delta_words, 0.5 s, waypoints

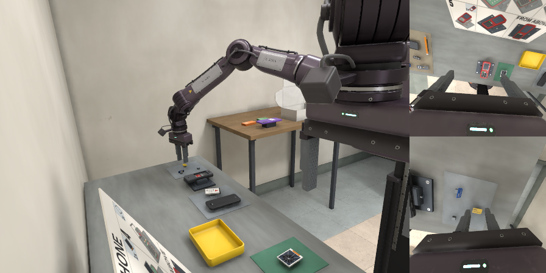R -129 422 1072, 0 100 0, -70 0 72, 33. L 165 172 272, 0 100 0, -52 0 85, 110. Base. Camera 466, -2 29 96, 100 7 0

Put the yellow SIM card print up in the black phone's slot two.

R right 4 away 2 ccw 49 close 9 L left 1 B500500500
